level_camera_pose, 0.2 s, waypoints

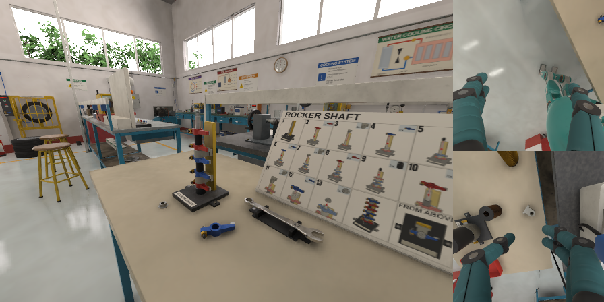R 694 26 125, -5 100 -1, 84 5 55, 44, tips 0 -31 145, 12 30 147, -12 30 147. L -366 -62 102, -1 100 0, 100 1 7, 126, tips 0 75 145, 12 -74 147, -12 -74 147. Base. Head 5 15. Camera 282, 0 26 97, 100 0 0
R673506281495600499584505555044t500500500i500500500m500500500 L409485275499600500600501507126t500500500i500500500m500500500 B500500500 E500500

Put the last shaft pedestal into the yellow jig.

R673516281499600499526501596044 L409484275
